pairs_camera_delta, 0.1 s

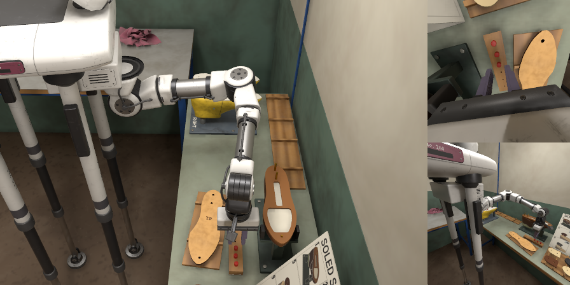R 66 278 1142, 0 74 67, -100 -1 2, 26. Base. Camera 1041, 0 -74 -67

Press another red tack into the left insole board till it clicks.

position x=+0 y=+13 z=+11 rotation rx=+0.0 ry=+0.0 rz=-0.1
